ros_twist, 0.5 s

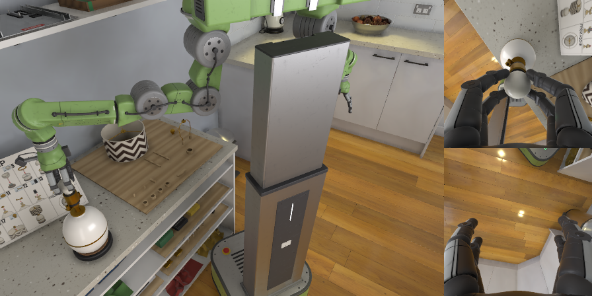R 232 -541 939, 0 0 -100, 71 71 0, 126, tips 18 -74 147, 18 74 147, -18 74 147, -18 -74 147. L 76 702 1074, 0 0 -100, 100 -3 0, 25, tips 19 20 146, 18 -21 146, -18 -21 146, -18 21 146. Base. Camera -762 535 1734, 72 -32 -61, -42 -91 -3

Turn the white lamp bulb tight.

right_twist: {linear: {x: 0.000, y: -0.001, z: 0.000}, angular: {x: 0.00, y: 0.00, z: 0.00}}
right_gripper: {position: 0.126}
right_thumb: {thumb_x: 0.000, thumb_y: 0.000, thumb_z: 0.000}
right_index: {index_x: 0.000, index_y: 0.000, index_z: 0.000}
right_middle: {middle_x: 0.000, middle_y: 0.000, middle_z: 0.000}
right_ring: {ring_x: 0.000, ring_y: 0.000, ring_z: 0.000}
left_twist: {linear: {x: 0.001, y: -0.001, z: 0.000}, angular: {x: 0.00, y: 0.00, z: -0.22}}
left_gripper: {position: 0.034}
left_thumb: {thumb_x: 0.000, thumb_y: 0.017, thumb_z: 0.002}
left_index: {index_x: 0.000, index_y: -0.018, index_z: 0.002}
left_middle: {middle_x: 0.000, middle_y: -0.021, middle_z: 0.003}
left_ring: {ring_x: 0.000, ring_y: 0.021, ring_z: 0.003}
cmd_vel: {linear: {x: 0.000, y: 0.000}, angular: {z: 0.000}}
